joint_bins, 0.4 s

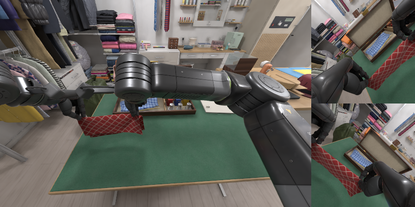R joints 111 11 -77 107 67 -98 82, 455 62 982, 0 0 -100, 99 17 0, 0, tips 19 44 120, 23 58 124, 5 42 123, -10 43 56, -22 42 51. L joints 107 70 -70 125 80 -84 46, 455 263 984, 1 0 -100, -99 15 -1, 0, tips 17 -36 123, 24 -47 125, 4 -42 123, -10 -43 56, -22 -42 50. Torso joints 178. Base. Head -3 30. Camera 170 -2 1269, 77 -5 -64, -5 -100 1

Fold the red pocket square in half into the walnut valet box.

128 128 128 128 128 128 128 0 128 128 128 128 128 128 128 128 128 128 128 128 128 128 128 128 128 128 128 128 128 128 0 128 128 128 128 128 128 128 128 128 128 128 128 128 128 128 128 128 128 128 128 128
